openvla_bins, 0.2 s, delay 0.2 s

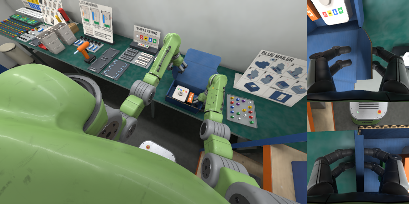R 342 50 778, -13 68 72, -89 -39 21, 16, tips 18 -16 130, 18 16 131, -18 17 131, -18 -16 130. L 182 -241 755, 35 27 90, -76 -48 44, 29, tips 19 22 130, 18 -22 130, -18 -22 130, -18 22 130. Base. Camera 724, 0 -47 -88

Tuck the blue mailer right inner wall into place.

128 130 130 123 126 129 33 128 128 128 128 128 128 128 128 128 128 128 128 128 128 128 128 128 128 43 128 128 128 128 131 128 128 131 128 128 125 128 128 128 128
